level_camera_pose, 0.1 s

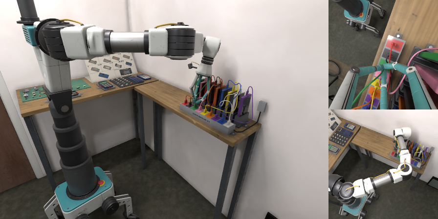R 169 429 908, -22 97 -11, 85 24 46, 0, tips 0 -2 200, 5 2 200, -7 6 199. Base. Camera 1358, 0 47 88, 100 0 0
R542607477478597489585524546000t500500500i500500500m500500500 B500500500

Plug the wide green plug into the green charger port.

R542607477478597489585525546035t500523489i472484484m527483486
